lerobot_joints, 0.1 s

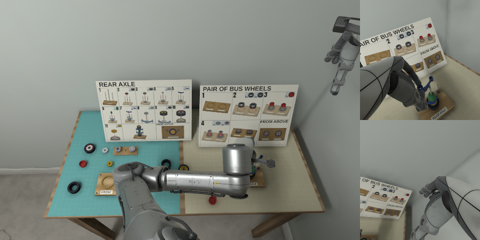R joints 106 35 -57 84 -108 100 -113, 606 46 553, 0 0 -100, 100 0 0, 104, tips 9 -10 133, 25 112 135, 7 113 135, -11 113 131. L joints 25 44 -49 139 14 -89 93, 512 130 184, 7 -36 -93, -97 -23 2, 5, tips 18 -37 122, 18 -68 124, 7 -48 68, -11 -47 60. Torso joints 832. Base. Camera 80 224 908, 55 25 -80, 40 -92 -1
{"right_j1.pos": 105.7, "right_j2.pos": 35.1, "right_j3.pos": -56.6, "right_j4.pos": 83.6, "right_j5.pos": -108.1, "right_j6.pos": 100.2, "right_j7.pos": -113.1, "right_grip.pos": 100, "right_thumb_x.pos": 8.8, "right_thumb_y.pos": -10.0, "right_thumb_z.pos": 133.1, "right_index_x.pos": 24.9, "right_index_y.pos": 112.2, "right_index_z.pos": 134.9, "right_middle_x.pos": 6.5, "right_middle_y.pos": 112.7, "right_middle_z.pos": 135.3, "right_ring_x.pos": -11.4, "right_ring_y.pos": 113.1, "right_ring_z.pos": 131.3, "left_j1.pos": 24.7, "left_j2.pos": 43.8, "left_j3.pos": -49.4, "left_j4.pos": 139.0, "left_j5.pos": 13.9, "left_j6.pos": -89.2, "left_j7.pos": 92.6, "left_grip.pos": 5, "left_thumb_x.pos": 17.5, "left_thumb_y.pos": -37.1, "left_thumb_z.pos": 121.6, "left_index_x.pos": 18.0, "left_index_y.pos": -67.9, "left_index_z.pos": 124.2, "left_middle_x.pos": 7.0, "left_middle_y.pos": -48.4, "left_middle_z.pos": 67.7, "left_ring_x.pos": -10.7, "left_ring_y.pos": -46.8, "left_ring_z.pos": 59.8, "t1.pos": 831.6, "forward.pos": 0.0, "left.pos": 0.0, "turn_left.pos": 0.0}

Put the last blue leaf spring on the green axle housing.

{"right_j1.pos": 105.7, "right_j2.pos": 35.1, "right_j3.pos": -56.6, "right_j4.pos": 83.6, "right_j5.pos": -108.1, "right_j6.pos": 100.3, "right_j7.pos": -113.0, "right_grip.pos": 100, "right_thumb_x.pos": 8.8, "right_thumb_y.pos": -9.9, "right_thumb_z.pos": 133.1, "right_index_x.pos": 24.9, "right_index_y.pos": 112.2, "right_index_z.pos": 134.9, "right_middle_x.pos": 6.5, "right_middle_y.pos": 112.7, "right_middle_z.pos": 135.4, "right_ring_x.pos": -11.4, "right_ring_y.pos": 113.0, "right_ring_z.pos": 131.4, "left_j1.pos": 27.0, "left_j2.pos": 37.1, "left_j3.pos": -52.0, "left_j4.pos": 135.5, "left_j5.pos": 8.2, "left_j6.pos": -97.4, "left_j7.pos": 98.3, "left_grip.pos": 0, "left_thumb_x.pos": 17.4, "left_thumb_y.pos": -44.9, "left_thumb_z.pos": 119.0, "left_index_x.pos": 19.2, "left_index_y.pos": -59.9, "left_index_z.pos": 121.3, "left_middle_x.pos": 7.0, "left_middle_y.pos": -47.9, "left_middle_z.pos": 68.4, "left_ring_x.pos": -10.7, "left_ring_y.pos": -46.8, "left_ring_z.pos": 59.7, "t1.pos": 831.7, "forward.pos": -0.1, "left.pos": 0.0, "turn_left.pos": 0.0}
